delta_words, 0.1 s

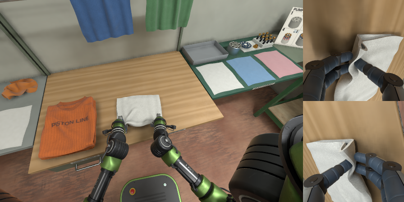R 36 728 356, -4 83 56, -5 56 -83, 2, tips 0 -10 144, 12 10 145, -12 9 145. L -167 727 342, -4 83 56, -19 -56 81, 2, tips 0 10 144, 12 -10 145, -12 -10 145. Base. Head -10 55. Camera 1563, 0 82 57, 100 0 0

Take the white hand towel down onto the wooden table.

R right 1 down 4 near 7 tipaway 0 close 2t500512495i500491496m500491496 L right 1 down 4 near 7 tipaway 0 close 2t500489495i500509496m500508497 B500500500 E500500
